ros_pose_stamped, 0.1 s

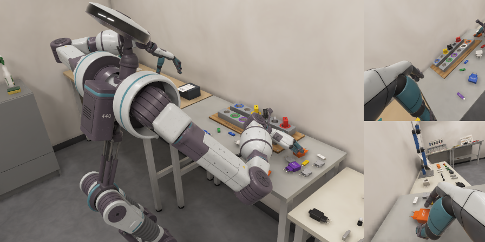R 762 -339 46, 69 -13 -71, -19 -98 0, 37, tips 22 18 153, 21 97 155, 9 54 93. L 535 397 325, 0 0 -100, -97 26 0, 119, tips 22 14 152, 30 -130 154, 6 -130 154. Base. Camera -432 -1093 1008, 49 72 -50, 79 -61 -9
right_pose: {position: {x: 0.7617, y: -0.3390, z: 0.0464}, orientation: {x: 0.921, y: -0.088, z: 0.379, w: 0.036}}
right_gripper: {position: 0.0370}
right_thumb: {thumb_x: 0.0217, thumb_y: 0.0183, thumb_z: 0.1529}
right_index: {index_x: 0.0212, index_y: 0.0971, index_z: 0.1548}
right_middle: {middle_x: 0.0086, middle_y: 0.0542, middle_z: 0.0925}
left_pose: {position: {x: 0.5349, y: 0.3972, z: 0.3254}, orientation: {x: -0.609, y: 0.793, z: 0.001, w: 0.001}}
left_gripper: {position: 0.1190}
left_thumb: {thumb_x: 0.0215, thumb_y: 0.0136, thumb_z: 0.1519}
left_index: {index_x: 0.0299, index_y: -0.1296, index_z: 0.1536}
left_middle: {middle_x: 0.0058, middle_y: -0.1301, middle_z: 0.1545}
base: {forward: 0.0000, left: 0.0000, turn_left: 0.000}

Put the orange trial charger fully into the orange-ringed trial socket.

right_pose: {position: {x: 0.7607, y: -0.3446, z: 0.0444}, orientation: {x: 0.921, y: -0.086, z: 0.379, w: 0.035}}
right_gripper: {position: 0.0367}
right_thumb: {thumb_x: 0.0211, thumb_y: 0.0181, thumb_z: 0.1529}
right_index: {index_x: 0.0219, index_y: 0.0977, index_z: 0.1547}
right_middle: {middle_x: 0.0086, middle_y: 0.0541, middle_z: 0.0921}
left_pose: {position: {x: 0.5349, y: 0.3972, z: 0.3251}, orientation: {x: -0.609, y: 0.793, z: 0.001, w: 0.001}}
